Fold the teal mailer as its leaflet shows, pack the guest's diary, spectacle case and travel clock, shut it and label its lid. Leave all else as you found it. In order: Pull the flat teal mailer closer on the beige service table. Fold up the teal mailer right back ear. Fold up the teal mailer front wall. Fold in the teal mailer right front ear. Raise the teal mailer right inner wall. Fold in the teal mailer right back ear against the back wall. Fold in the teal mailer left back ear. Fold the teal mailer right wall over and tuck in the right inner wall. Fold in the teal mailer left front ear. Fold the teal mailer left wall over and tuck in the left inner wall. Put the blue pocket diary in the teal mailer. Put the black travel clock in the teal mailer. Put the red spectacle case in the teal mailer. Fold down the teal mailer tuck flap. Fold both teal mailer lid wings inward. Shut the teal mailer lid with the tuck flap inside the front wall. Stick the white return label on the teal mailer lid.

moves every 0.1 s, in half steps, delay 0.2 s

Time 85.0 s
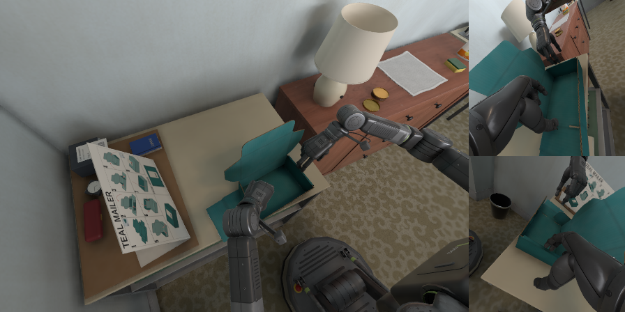C560 R584687346502600495412500452072t515503624i524590625m506590625r491540567l479539559e677653348 L533677306511598518449521417038t515490624i516417626m507457574r490460566l478461559e522648204

R504520500 L502498499
R504524500
R504528500m500502502
R504532500m500503503
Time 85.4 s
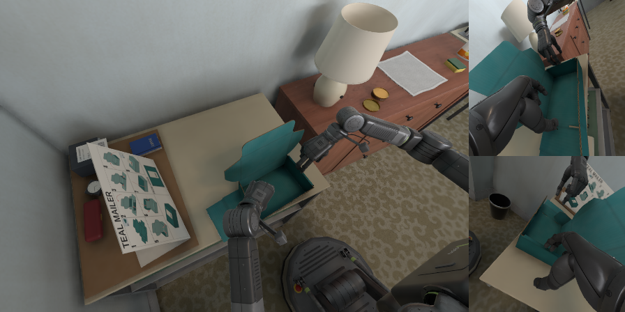C560 R584688346500600495412498452072t515503624i524590625m506589623r491540567l479539559e677655347 L533677306511598518449521417038t515490624i516417626m507457574r490460566l478461559e522648204

R507532501i499500500
Rm500504504
Rm500505504
Ri500501500m500505505
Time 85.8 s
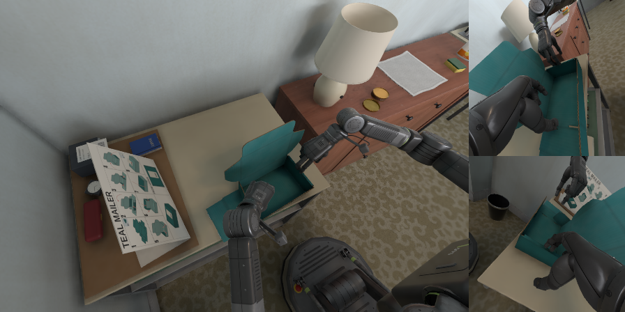C560 R583689346498600495412496452072t515503624i524590625m506589623r491540567l479539559e678656347 L533677306511598518449521417038t515490624i516417626m507457574r490460566l478461559e522648204

hold
Rm500506505
hold
Rm500506504
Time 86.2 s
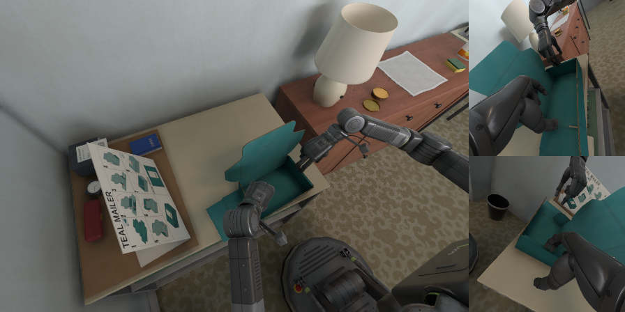C560 R583688346497600495412495452072t515503624i524591625m506589624r491540567l479539559e678656347 L533677306511598518449521417038t515490624i516417626m507457574r490460566l478461559e522648204

Ri500499500m500507504
R505528502
R504510500m500508504
R501490497e486476503
R487474490
